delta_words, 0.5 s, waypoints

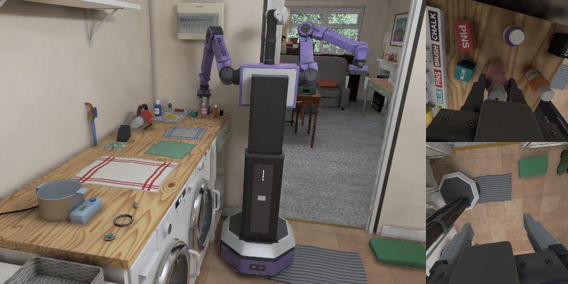R 849 299 1876, 0 100 0, 99 0 -11, 94. L -57 517 2254, 0 100 0, 98 0 -18, 40. Base. Camera 1509, 0 33 94, 100 -1 0

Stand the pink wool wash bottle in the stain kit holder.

R right 0 L left 10 up 57 near 2 tipaway 0 close 4 B500500500
